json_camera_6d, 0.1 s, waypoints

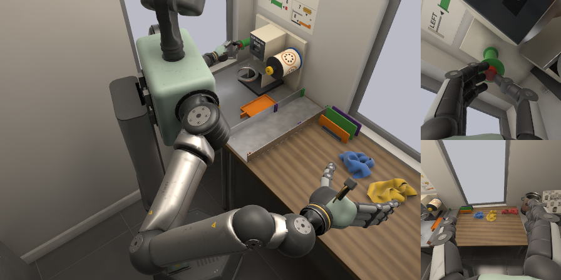R 328 109 745, 76 -28 59, 62 59 -52, 126, tips 0 -75 145, 23 74 147, 0 74 147, -23 74 147. L 151 -539 1939, 82 -45 36, 32 87 37, 13, tips 0 14 143, 23 -12 146, 0 -17 146, -23 -12 146. Base. Camera 1317, -4 -66 -75
{"right": {"position": [0.328, 0.109, 0.745], "rotation": [0.203, -0.758, -0.620, 0.616, 0.591, -0.521], "gripper": 0.126, "thumb": [0.000, -0.075, 0.145], "index": [0.023, 0.074, 0.147], "middle": [0.000, 0.074, 0.147], "ring": [-0.023, 0.074, 0.147]}, "left": {"position": [0.151, -0.539, 1.939], "rotation": [0.480, 0.186, -0.858, 0.323, 0.871, 0.369], "gripper": 0.013, "thumb": [0.000, 0.014, 0.143], "index": [0.023, -0.012, 0.146], "middle": [0.000, -0.017, 0.146], "ring": [-0.023, -0.012, 0.146]}, "base": [0.000, 0.000, 0.000]}

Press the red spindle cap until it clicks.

{"right": {"position": [0.332, 0.106, 0.747], "rotation": [0.204, -0.758, -0.619, 0.616, 0.591, -0.521], "gripper": 0.126, "thumb": [0.000, -0.075, 0.145], "index": [0.023, 0.074, 0.147], "middle": [0.000, 0.074, 0.147], "ring": [-0.023, 0.074, 0.147]}, "left": {"position": [0.132, -0.524, 1.930], "rotation": [0.479, 0.186, -0.858, 0.325, 0.870, 0.371], "gripper": 0.015, "thumb": [0.000, 0.016, 0.144], "index": [0.023, -0.016, 0.147], "middle": [0.000, -0.016, 0.146], "ring": [-0.023, -0.016, 0.147]}, "base": [0.001, 0.000, -0.002]}
